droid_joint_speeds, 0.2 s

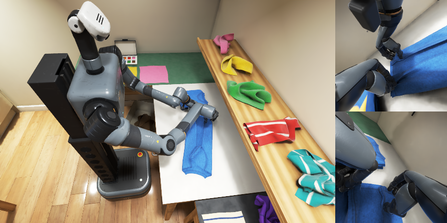R joints 47 11 -51 64 36 -49 12, 661 57 823, 0 1 -100, 77 63 1, 32, tips 17 23 123, 26 71 125, 6 71 125, -15 71 121. L joints 12 22 -37 103 -1 -71 45, 559 114 829, 1 0 -100, -100 0 -1, 0, tips 15 -46 122, 24 -49 124, 6 -52 125, -13 -48 121. Torso joints 694. Base. Camera 240 -573 1721, 13 63 -77, 99 -14 5

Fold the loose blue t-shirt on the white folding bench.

[-0.05, -0.01, -0.02, -0.07, -0.01, 0.09, -0.03, 0.67, 0.000, 0.000, 0.000, 0.000, 0.000, 0.000, 0.000, 0.000, 0.000, 0.000, 0.000, 0.000, 0.01, 0.00, 0.00, -0.02, 0.01, 0.00, 0.00, 1.00, 0.000, 0.000, 0.000, 0.000, 0.000, 0.000, 0.000, 0.000, 0.000, 0.000, 0.000, 0.000, 0.000, 0.000, 0.000, 0.00]
